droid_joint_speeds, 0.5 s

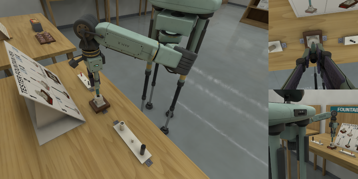R joints -27 107 73 91 72 106 -37, 700 -185 147, 0 0 -100, -53 -85 0, 14. Torso joints 589. Camera 1072 164 569, -68 -29 -67, -44 89 6

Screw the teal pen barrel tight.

[0.01, 0.01, 0.01, -0.01, -0.01, 0.00, 2.06, 0.90, 0.000]
